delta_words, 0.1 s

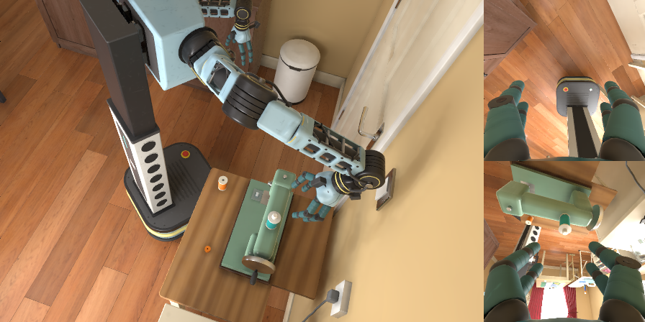R 232 903 411, -50 87 3, -4 1 -100, 70, tips 18 -43 131, 19 43 131, -19 42 131, -19 -42 131. L 86 1189 1240, 0 100 0, 55 0 -84, 112, tips 19 66 131, 19 -66 131, -19 -66 131, -19 66 131. Base. Camera 1308, 7 86 50, 100 -8 0

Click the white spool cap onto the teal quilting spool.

R right 5 up 6 near 1 tipaway 0 open 1t500500500i500500500m500500500r500500500 L right 0 tipaway 0 B500500500
